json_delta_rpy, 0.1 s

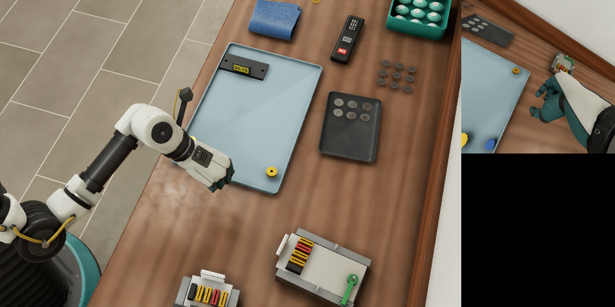R 495 -454 85, 17 6 -98, 36 -93 1, 14, tips 15 26 124, 15 67 126, 6 44 74, -10 40 66, -21 39 59. Base. Camera 41 -933 1192, 39 38 -84, 69 -72 0

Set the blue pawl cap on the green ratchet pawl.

{"arm": {"position": {"x": 1.5, "y": 23.6, "z": -4.1}, "rotation": {"roll": -0.8, "pitch": 2.1, "yaw": 0.3}}}
